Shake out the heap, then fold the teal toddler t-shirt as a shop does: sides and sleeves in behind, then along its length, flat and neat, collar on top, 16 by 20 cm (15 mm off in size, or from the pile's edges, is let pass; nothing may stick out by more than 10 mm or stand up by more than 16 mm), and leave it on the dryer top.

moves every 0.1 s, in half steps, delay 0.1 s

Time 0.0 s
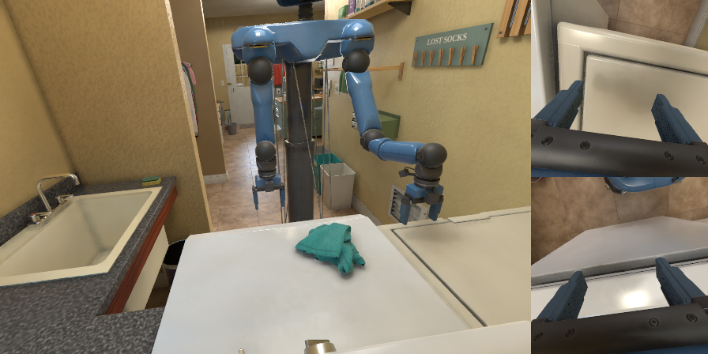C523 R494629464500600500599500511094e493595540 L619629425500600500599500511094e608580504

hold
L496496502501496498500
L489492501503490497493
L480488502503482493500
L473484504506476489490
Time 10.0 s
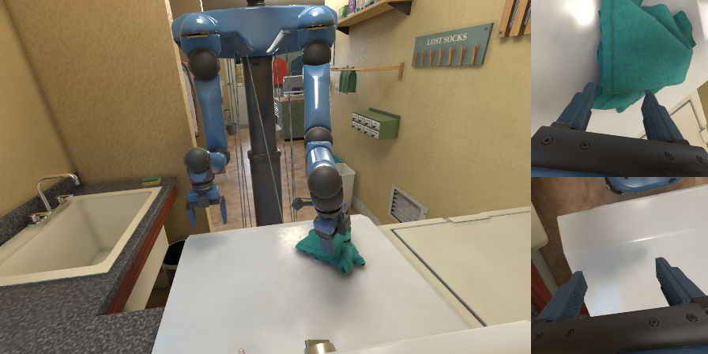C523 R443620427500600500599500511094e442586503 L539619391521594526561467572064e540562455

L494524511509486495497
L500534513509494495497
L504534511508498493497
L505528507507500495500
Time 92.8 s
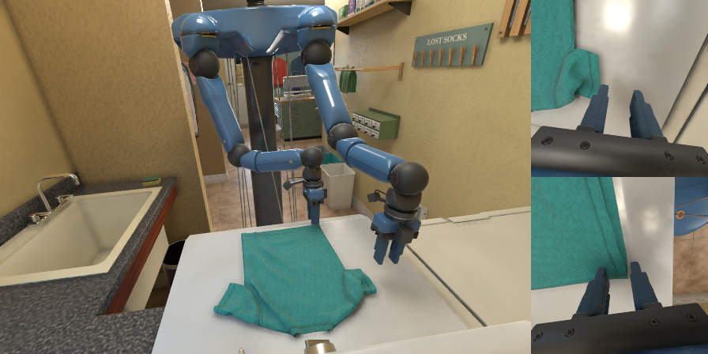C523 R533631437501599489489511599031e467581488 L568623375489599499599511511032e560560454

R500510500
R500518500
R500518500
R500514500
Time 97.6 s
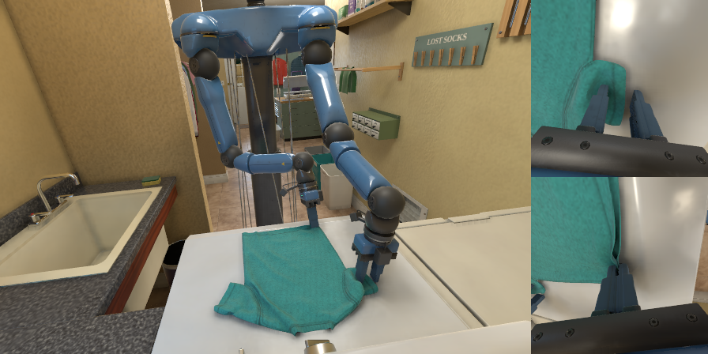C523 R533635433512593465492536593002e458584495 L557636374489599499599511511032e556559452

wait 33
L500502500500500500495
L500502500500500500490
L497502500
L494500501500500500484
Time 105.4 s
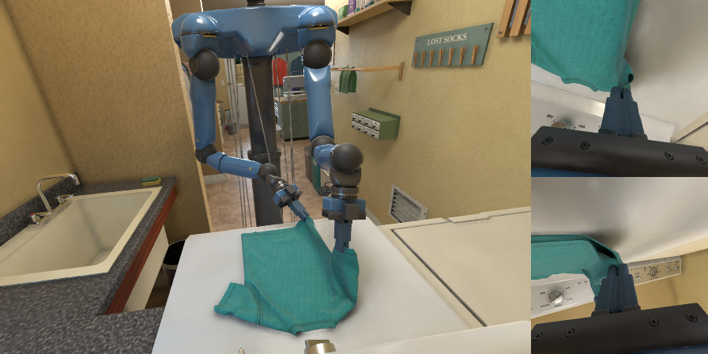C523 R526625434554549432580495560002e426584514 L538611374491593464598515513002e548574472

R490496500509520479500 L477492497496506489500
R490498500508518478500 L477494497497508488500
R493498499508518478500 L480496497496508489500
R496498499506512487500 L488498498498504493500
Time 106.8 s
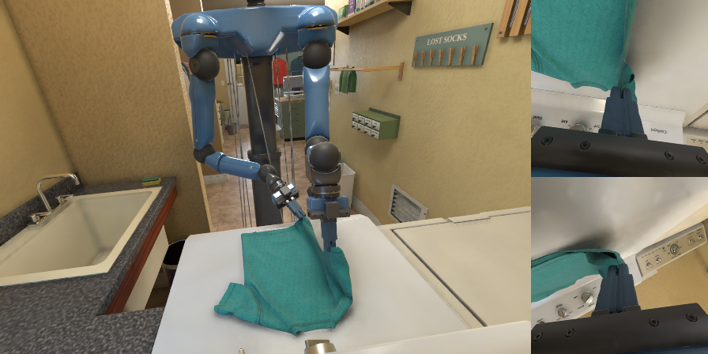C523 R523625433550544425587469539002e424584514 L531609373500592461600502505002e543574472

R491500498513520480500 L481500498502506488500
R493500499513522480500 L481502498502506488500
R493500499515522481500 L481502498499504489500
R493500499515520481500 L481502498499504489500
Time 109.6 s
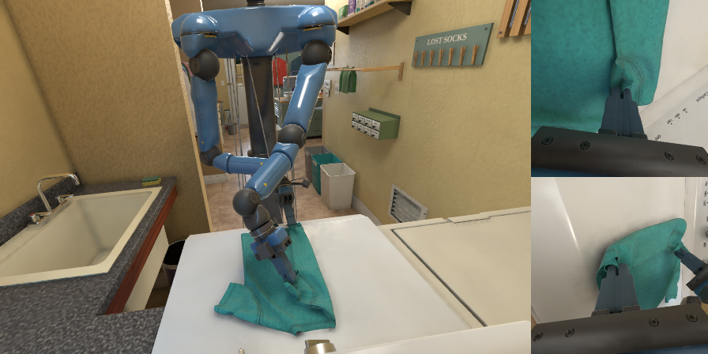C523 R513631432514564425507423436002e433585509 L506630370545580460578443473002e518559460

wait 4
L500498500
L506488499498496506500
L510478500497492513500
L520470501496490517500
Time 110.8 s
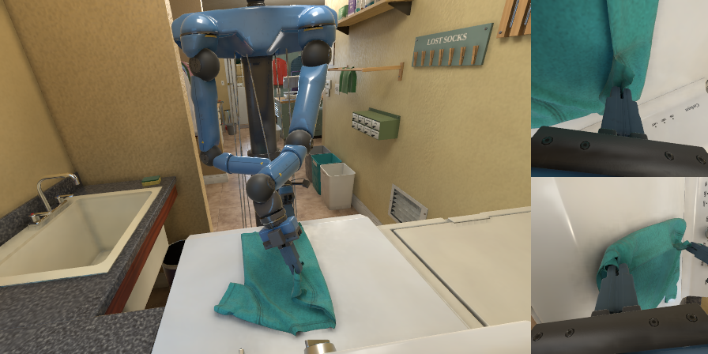C523 R514631432514564425507423436002e433585509 L511621370533586461590458485002e525566465

L531470499497486526500
L536474500500486526500
L538474500503486525500
L542476503504486524500
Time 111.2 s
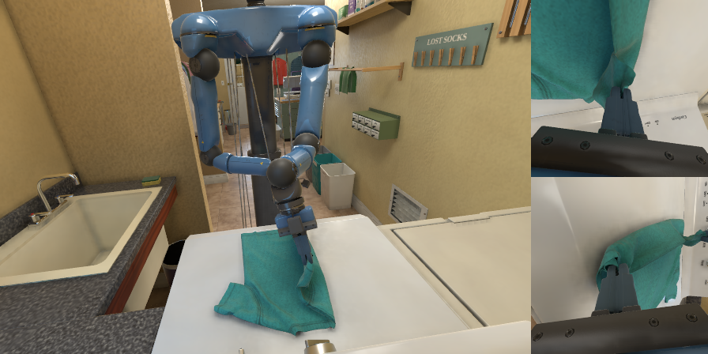C523 R513631432514564425507423436002e433585509 L518615370520590462597476496002e532570467

L542478503504486524500
L542486503504486524500
L542492503504486524500
L542496505504488524500
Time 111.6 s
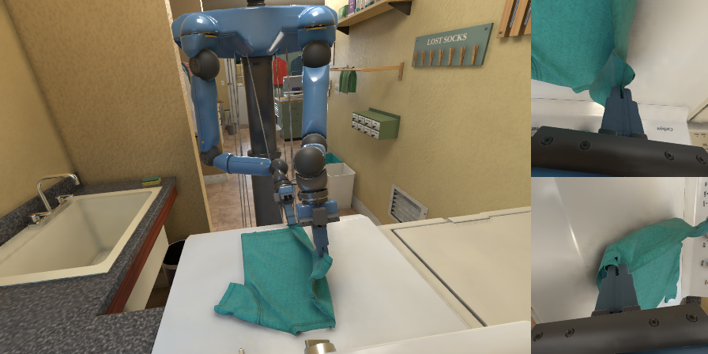C523 R514631432514564425507423436002e433585509 L527610370507594466600495506002e539571467

L542500505504490524500
L545504505504490524500
L545508505504490524500
L535508505503492518500
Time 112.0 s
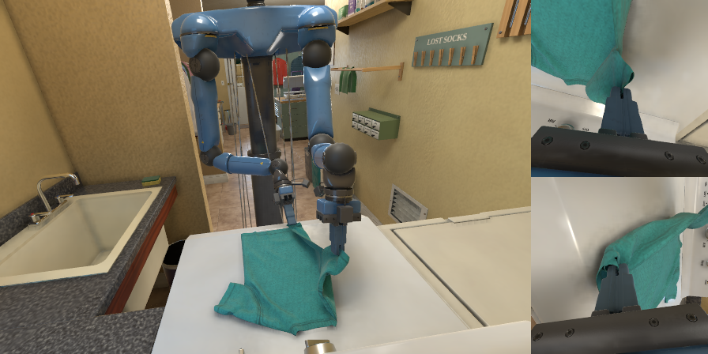C523 R514631432514564425507423436002e433585509 L537610371493595470598512514002e546571467

L523506503503494512500
hold
hold
L499500502500500500500
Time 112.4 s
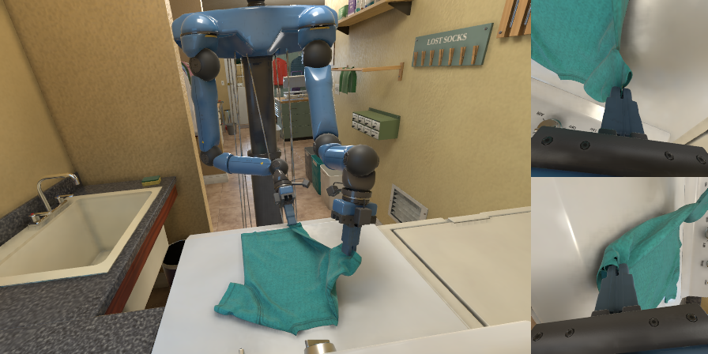C523 R514631432514564424507423436002e433585509 L543612372484594471596522519002e550571467

L500500500
hold
hold
hold
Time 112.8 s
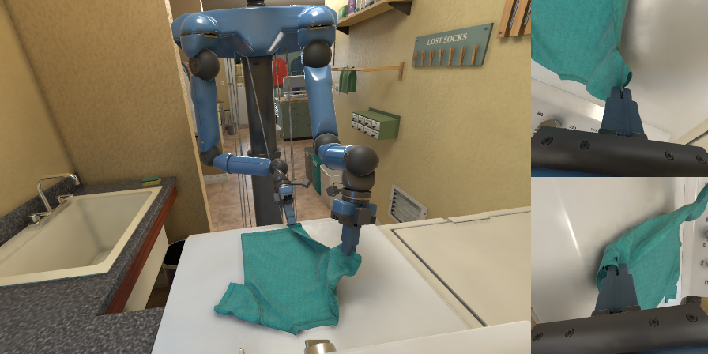C523 R514631432514564424507423436002e433585509 L542612372484595472596522519002e550571467

hold
hold
hold
hold
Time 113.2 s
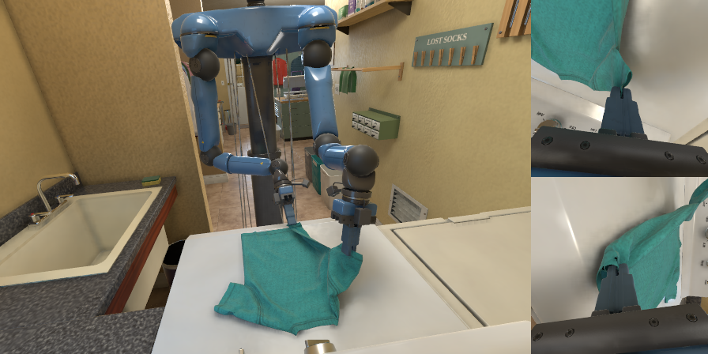C523 R514631432514564424507423436002e433585509 L542612372484595472596522519002e550571467

hold
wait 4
L507504501502498504500
L514510501504496508500
L523516503506492512500
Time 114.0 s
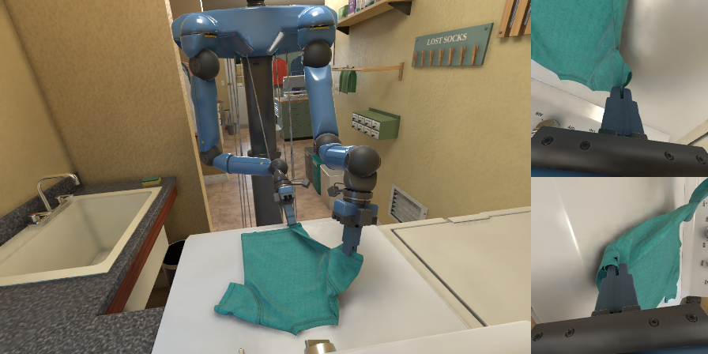C523 R513631432514564424507423436002e433585509 L543613372483595473595523520002e551571467

L529520503506490515500
L529524503507492516500
L526524503507492516500
L526524503507490513500
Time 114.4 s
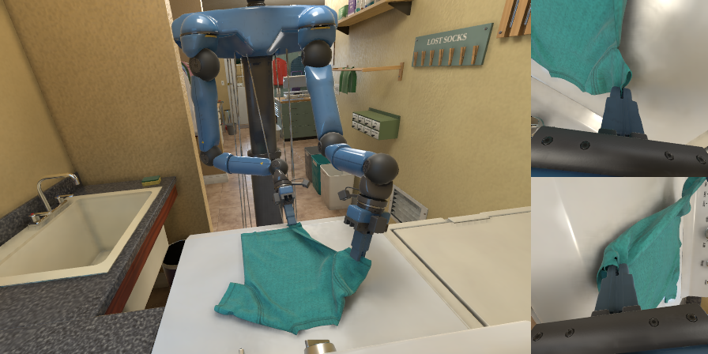C523 R514631432514564424507423436002e433585509 L549618372474594477591532527002e555570465

L525526504507490511500
L525528504508488509500
L523528503508488509500
L523530503508488509500
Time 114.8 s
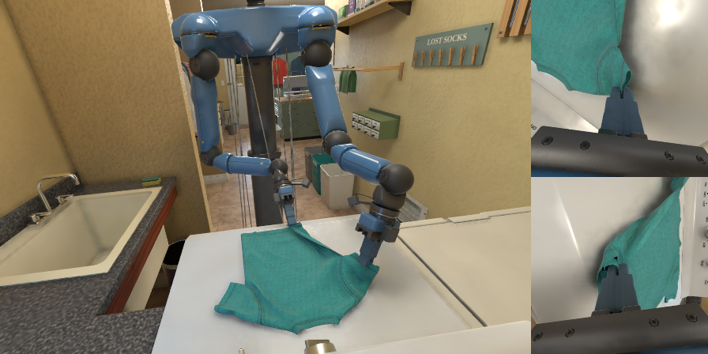C523 R514631432514564424507423436002e433585509 L554624373467592480585538537002e559569464

L522530505508490509500
R499500502 L516524503505492507500
L510516500505494504500
L504508501
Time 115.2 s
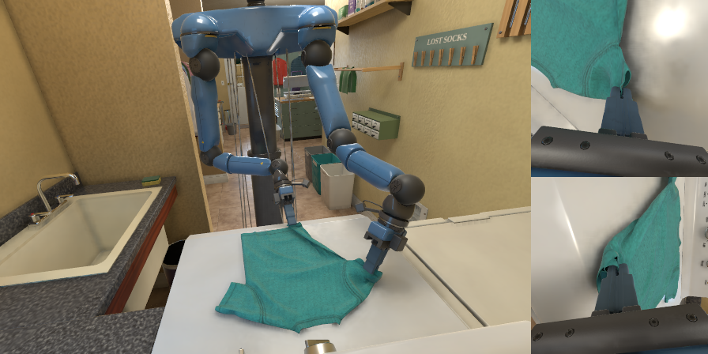C523 R514631432514564424507423436002e433585509 L558630374463591483580541544002e562566461

L502500501500498500500
hold
hold
hold
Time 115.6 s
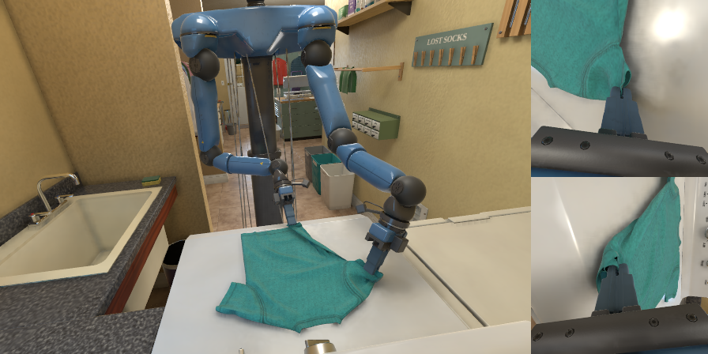C523 R514631432514564424507423436002e433585509 L558630374463591483579541546002e562566461

L496492499497502495500
L490484500493504489500
L485476503493506484500
L479470504491508480500
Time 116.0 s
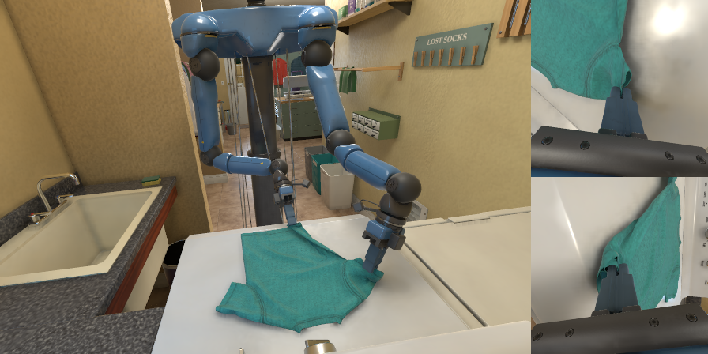C523 R514631432514564424507423436002e433585509 L557628374467593481582538543002e561568463

L475472503489508478500
L473476502489508478500
L474480500492510478500
L474486500492512478500
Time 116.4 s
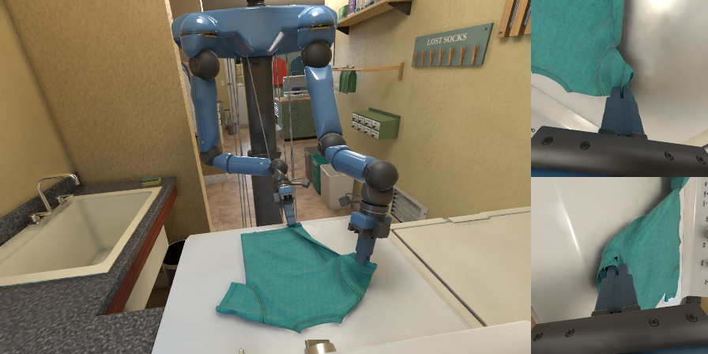C523 R513631432514564424507423436002e433585509 L552622375481595475590527535002e555572468

L470490499495514478500
L467492499496516476500
L468490498496516476500
L467492499496514476500
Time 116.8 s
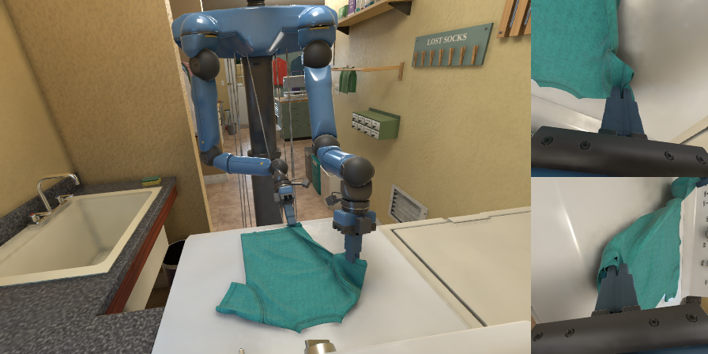C523 R514631432513564425507423436002e433585509 L545620374495596473596512523002e550573470

L466494498496514476500
L467494497498516478500
L467496497498516478500
L467498497498514478500
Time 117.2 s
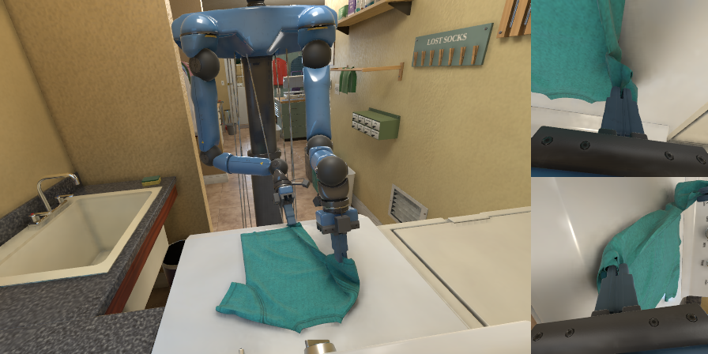C523 R513631432514564425507423436002e433585509 L538619374508595470599495512002e544573470

L467500497499512476500
L468502495499512476500
L467506497499512476500
L467508497500512474500
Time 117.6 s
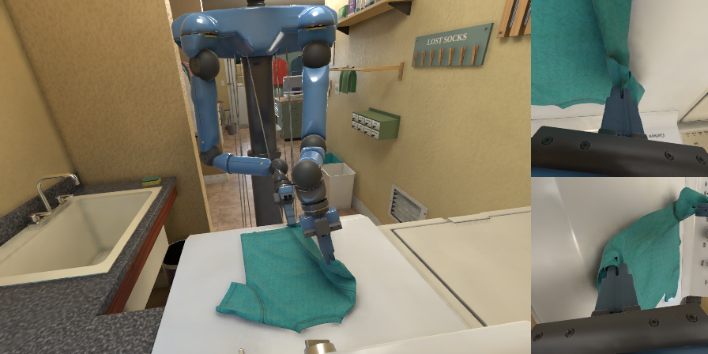C523 R513631432513564425507423436002e433585509 L531619373522592467597478503002e538572470

L468508495500512474500
L468510495500512474500
L467512497500510477500
L468510495502510478500
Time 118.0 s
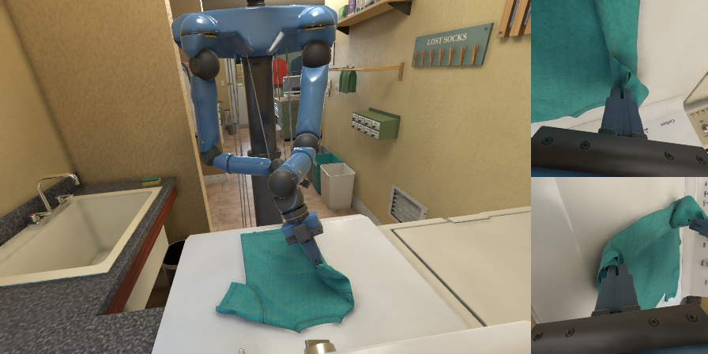C523 R513631432513564425507423436002e433585509 L524622372536586464591459494002e532570468

L470514496503510480500
L471514497504508483500
L477514500503506487500
L484510497502506491500
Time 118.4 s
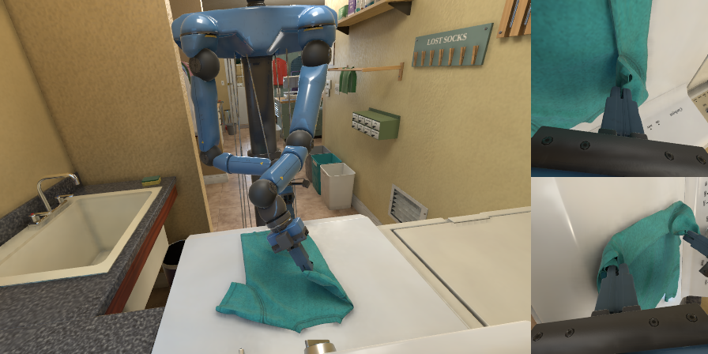C523 R513631432513564425507423436002e433585509 L517625371546581463584447488002e525566465

hold
L499500502501500498500
hold
hold
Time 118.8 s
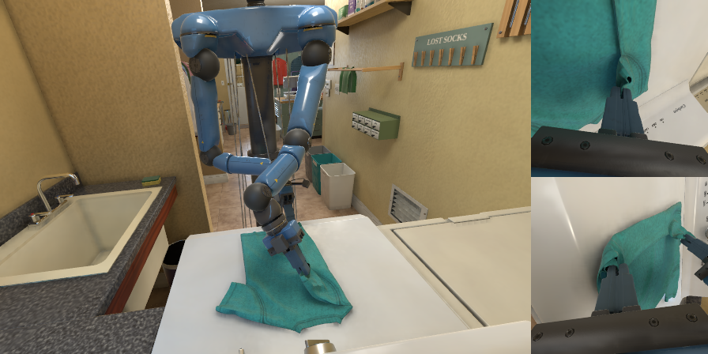C523 R513631432514564425507423436002e433585509 L516626371548580463582444486002e523564463

hold
L496500499
R499500502 L491502498500502497500
R496500505498500499500 L486504499501504496500
R493498505 L481506498
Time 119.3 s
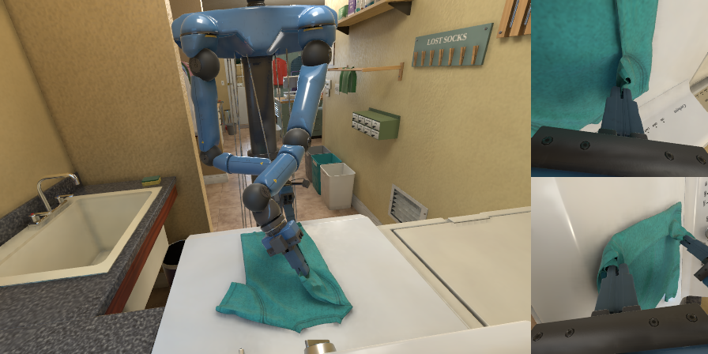C523 R513631432514564425507423436002e433585509 L515626371548579463581444486002e522563463

R493498505498500499500 L480506497501502496500
R496500505 L478506498501502496500
R496502505497500500500 L480506499
R496500505 L481506498501502498500
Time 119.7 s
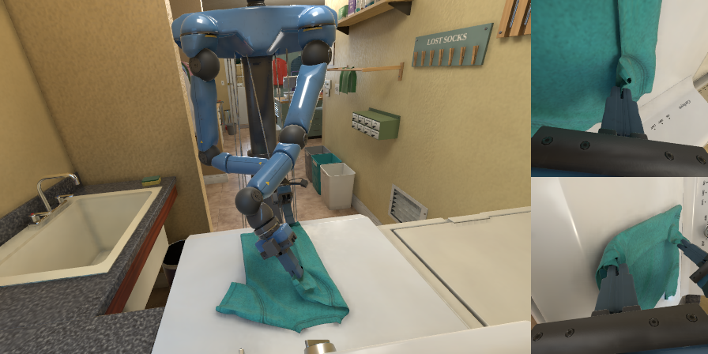C523 R512631433514563424507423437002e431585509 L511627371550578463579441484002e518559460

R498500506498500499500 L487504497
R498500506498500499500 L491502498500502497500
L494502501
L497498500
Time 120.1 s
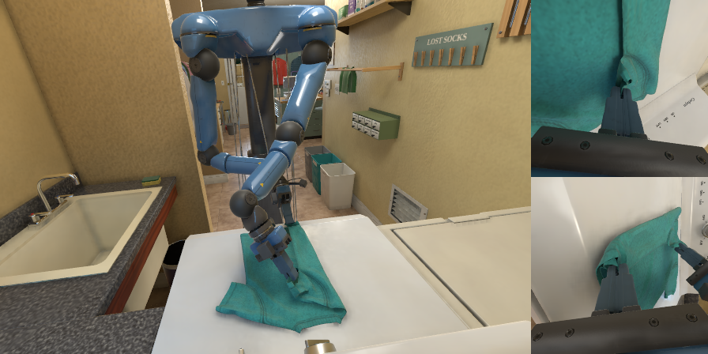C523 R512631434514562423507421438002e430585509 L508629370551578463578440482002e515555457

hold
R500500500
hold
hold
R500500500500500500515 L500500500500500500518
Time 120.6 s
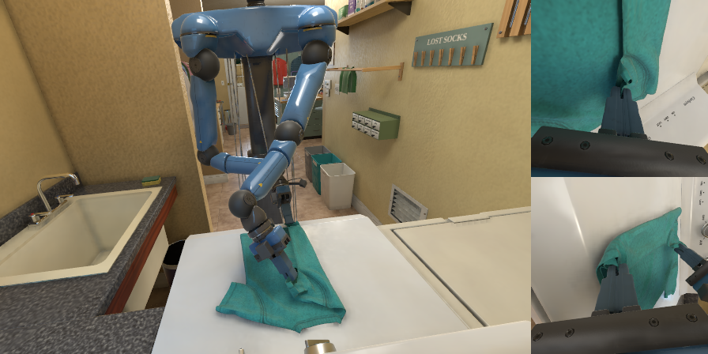C523 R511631434514562423507421439002e429585509 L507629370551577462578440482002e515555457

hold
hold
hold
hold
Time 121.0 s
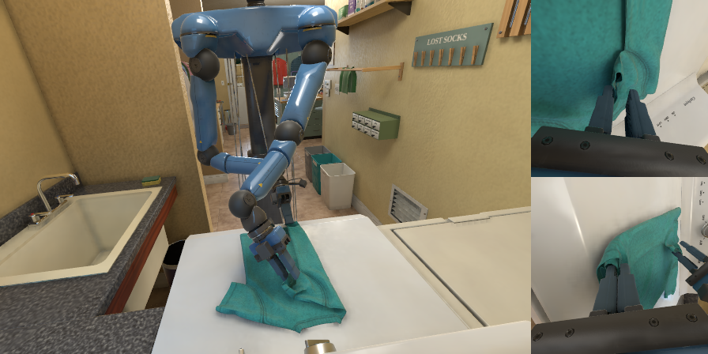C523 R511631434514562423507421439012e429585510 L507629370551578462578440482020e515555457

hold
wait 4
R499500504500498500500 L496498502
R495498509500492500500 L488498506
R493498515500486500500 L479498507
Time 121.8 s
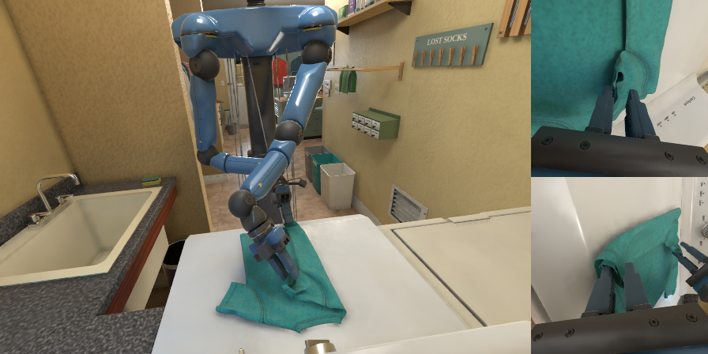C523 R511631435515562423508421439017e429585510 L507629370551578462578440482020e515555457

R491496518500484500500 L475498508
R487492520500484500500 L473492509
R482486519500484500500 L473486512
R475478516500488500506 L474476510500500500504
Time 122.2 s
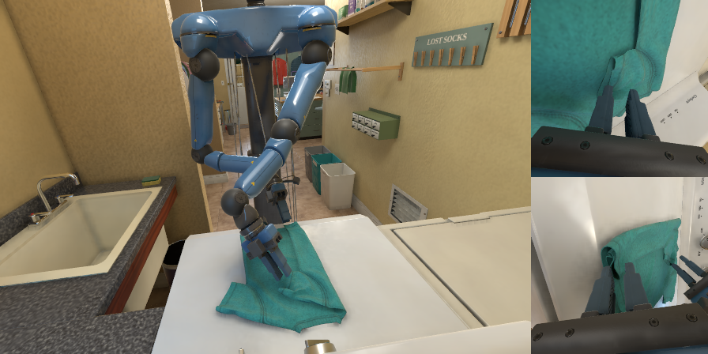C523 R509630439524562425515421440017e422583512 L501627372551577462578440482020e512554457

R463470508500492500500 L480464509
R458468502500496500511 L488456506500500500508
R454470497 L497454503
R465476495 L502466501
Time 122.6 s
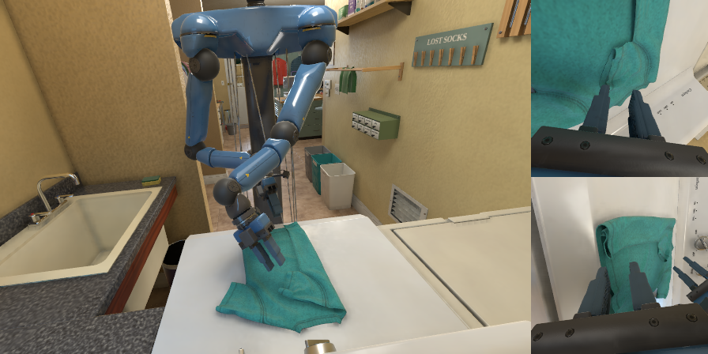C523 R501623440528562427518422441028e414580518 L497619374551577462578440482028e511556460

L502484501
R498498499
hold
hold
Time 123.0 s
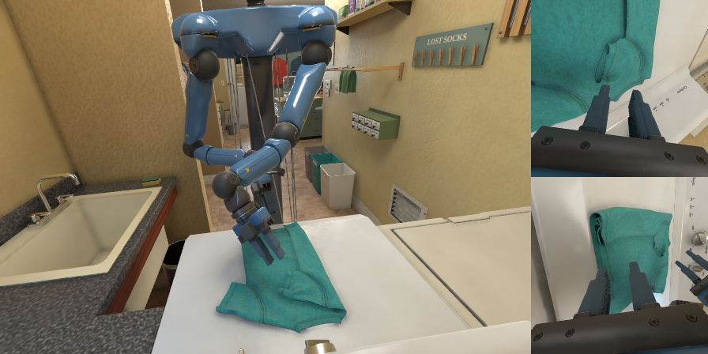C523 R497621440528562427518422441028e411579522 L498616374551577462578440482028e512558462

hold
R480496499502496501500 L509496505502504501500
R458492495503492505500 L520494513506510502500
R439488490507490508500 L529492521509516502500
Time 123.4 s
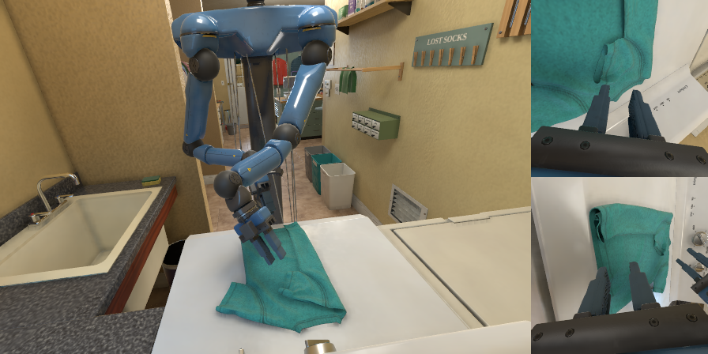C523 R494621439529563428520422440028e410578523 L499616375549578462578441480028e513559462

R430484485508488509500 L536490526510518503500
R428484481508488509500 L536490529510520503500
R431484478510486510503 L535490530510520503503
R436486474508486512500 L529492531510520503500
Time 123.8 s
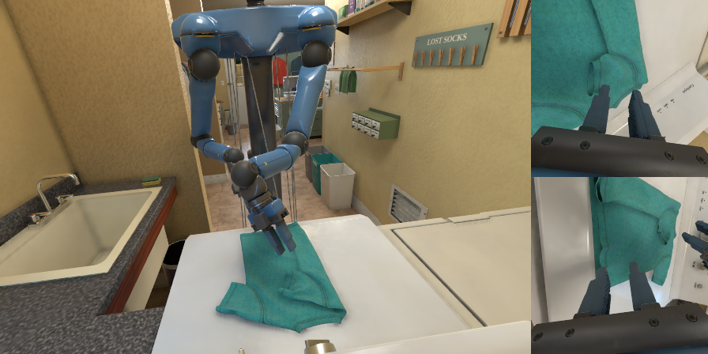C523 R479618436531569435530428438028e416574540 L506613380542582462575445464028e521568470

R441488471507486511500 L522496530512520504500
R443492469508486509500 L516498531512520504500
R445494469510486510500 L511498532510522503500
R451496466510486513500 L505500532512522502500
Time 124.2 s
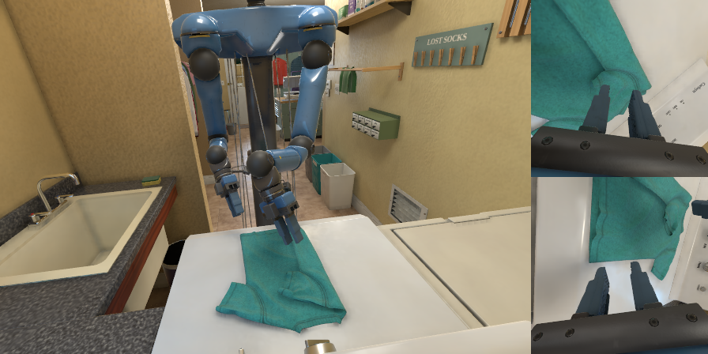C523 R465615429532576444544436437031e439578541 L511612388532587463569452446031e529576479

R454498461510486513500 L501502534513522503500
R458498453511484512500 L497504536512522504500
R461500446511484512500 L496504540512522504500
R466500437510484513500 L495504542513524503500
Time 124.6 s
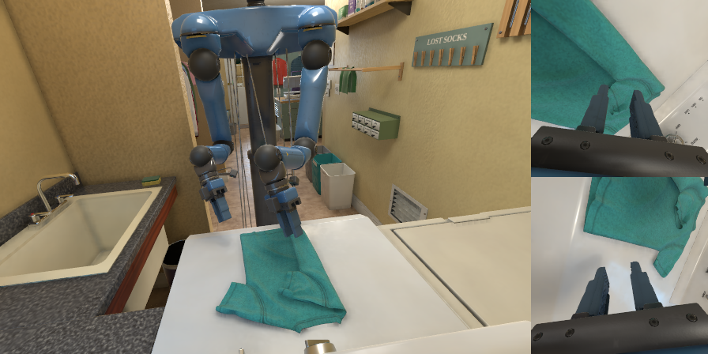C523 R456615421532582453555444438031e444582529 L511613395525591466561458433031e532578483

R468500431512484514500 L493506543513524503500
R472500429513484513500 L493508543512524504500
R478500428511484512500 L495508545513522506500
R484500431511484512500 L492508545513522503500
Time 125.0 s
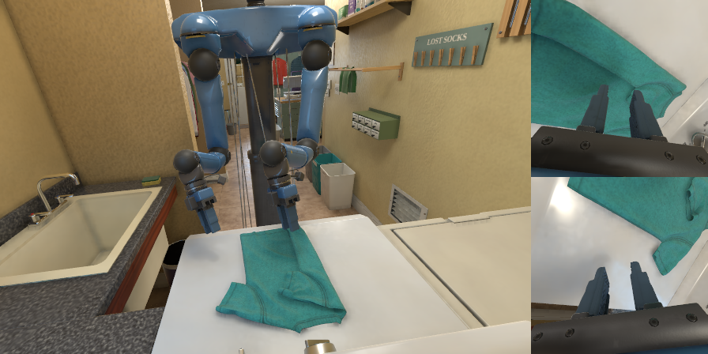C523 R449615406529589464567455441031e442586506 L510614405516594471548467419031e535581489

R487502433510484513500 L487508546513522503500
R489504430510484513500 L474510546512520504500
R491508428510484513500 L461512548510518503500
R493512428511484512500 L448516546510518503500
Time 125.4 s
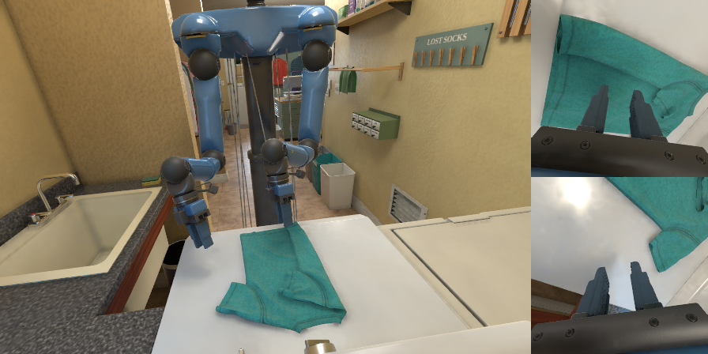C523 R446616390524594476578466447031e440583484 L506616415509597477535475410031e537582494

R493514428511484512500 L439518541510518503500
R497514433510484513500 L436520536510518503500
R499516443510486513500 L437520531509518505500
R505518453508488512500 L439524525507514503500
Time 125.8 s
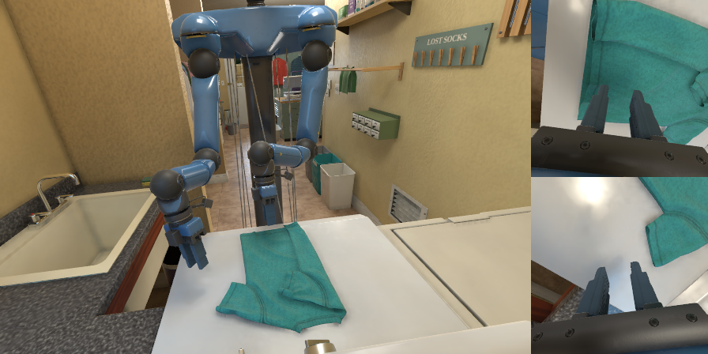C523 R445620375518598487587478455031e439576464 L492620424505599484522483404031e535583496

R510518459507488508500 L439526518506512502500
R513520464505488507500 L436530516506510502500
R515520468507490508500 L439534512505508504500
R513518477505494507500 L449528506503506503500
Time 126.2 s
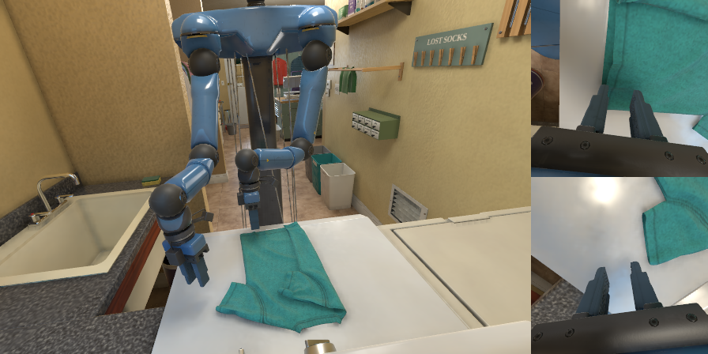C523 R447624366512599494592486462031e441569451 L479627428502599488514488402031e530581494

R510512488502496504500 L465520502502506501500
L482510501
R503500500500498500500
hold
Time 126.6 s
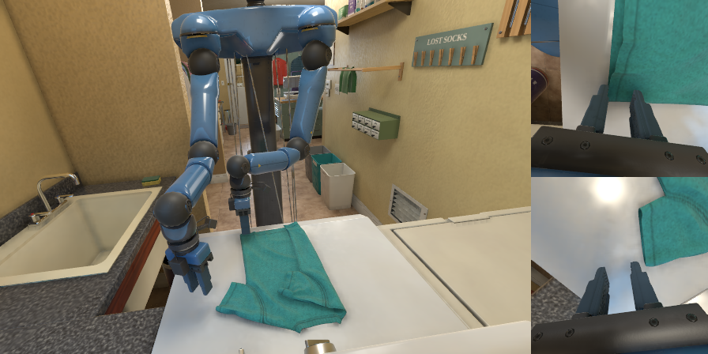C523 R449626364510599496593490465031e443565446 L472631428501599489511489401031e527580493

hold
L500508503
L500518503
L502520501
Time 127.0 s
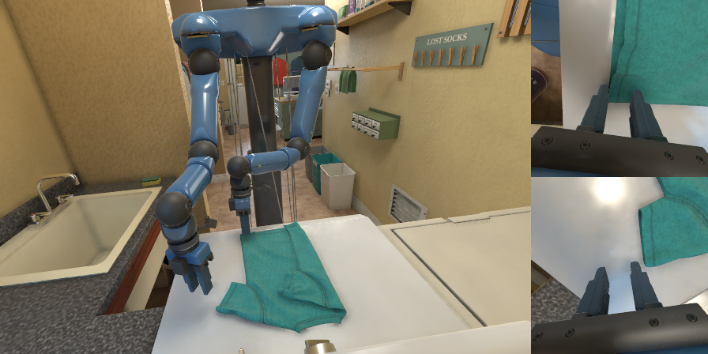C523 R449626364510599496593490465031e443564446 L472632429501599489511489401031e527580493

L502518501
L502514501
L499508502
L500504500
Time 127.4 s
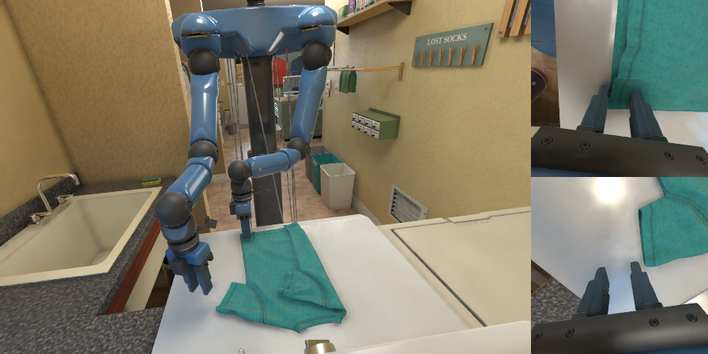C523 R449626364510599496593490465031e443564446 L472636429501599489511489401031e527580493

L500502500500500500495
L500502500
L500504500500500500490
L500502497
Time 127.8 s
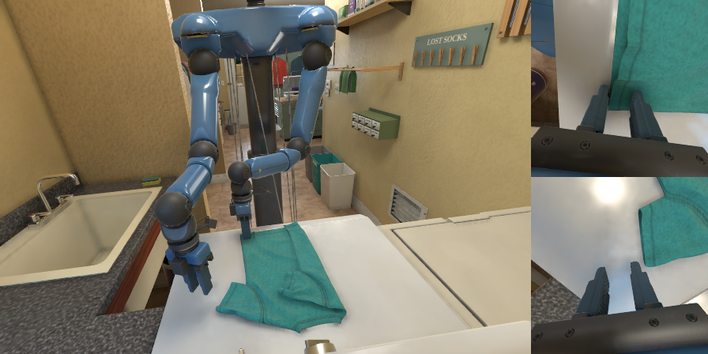C523 R449626364510599496593490465031e443564446 L472636429501599489511489401031e527580493

L501500496500500500490
L502500494
L501500496500500500493
L499500494
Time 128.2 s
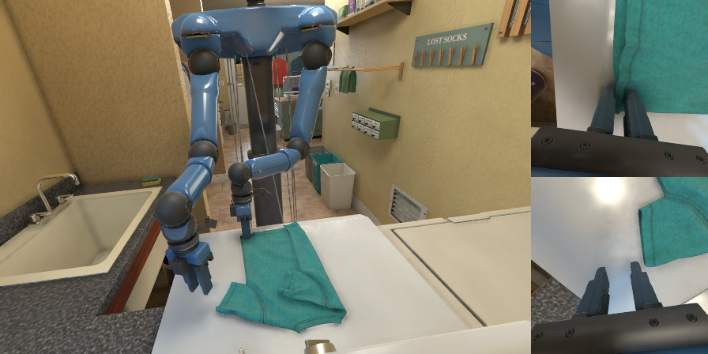C523 R449626364510599496593490465031e443564446 L473637428501599489511489401011e527580493

L499500494500500500497
L501500496
L501500496500500500495
L502500494
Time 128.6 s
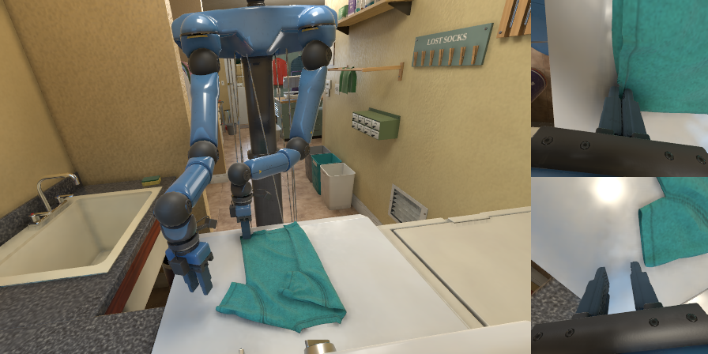C523 R449626364510599496593490465031e443564446 L473637427501599489511489401004e526579492

L502500494
L501500496
L501500496
hold
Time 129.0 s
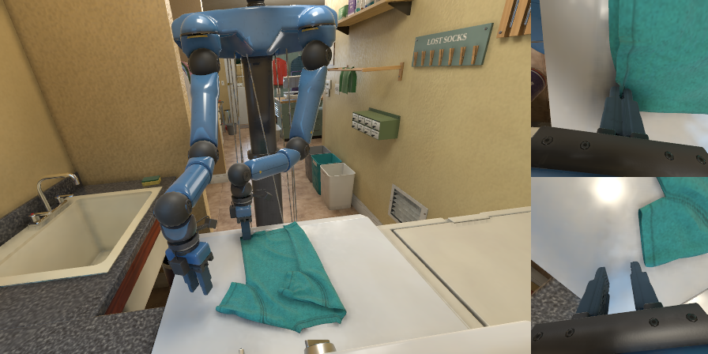C523 R449626364510599496593490465031e443564446 L473637425501599489511489401004e526579491

hold
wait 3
R509500502 L500500500499500502500
R519500502 L500498500497500500500
R527502504 L500496500494500501500
